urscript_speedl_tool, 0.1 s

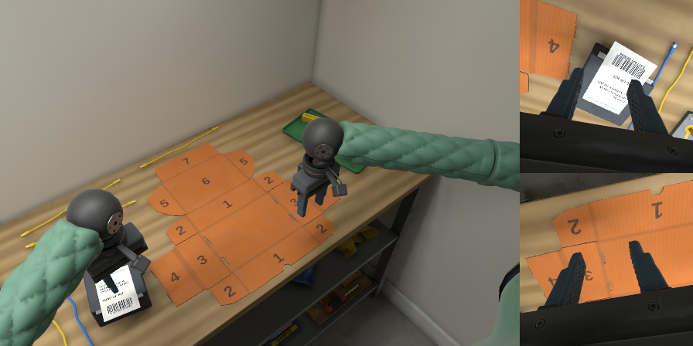R 128 787 654, -3 100 -3, -76 -5 -65, 50. L -264 764 444, 3 100 2, -75 3 -66, 50. Base. Camera 920, 1 72 70, 100 -1 0

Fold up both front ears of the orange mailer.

speedl(in_tool([-0.004, -0.109, 0.039, -0.05, 0.01, 0.14]), a=5) # right
rq_move(139) # right
speedl(in_tool([0.100, -0.188, 0.062, 0.09, 0.03, 0.11]), a=5) # left
rq_move(140) # left
set_base([0.000, 0.000, 0.00])
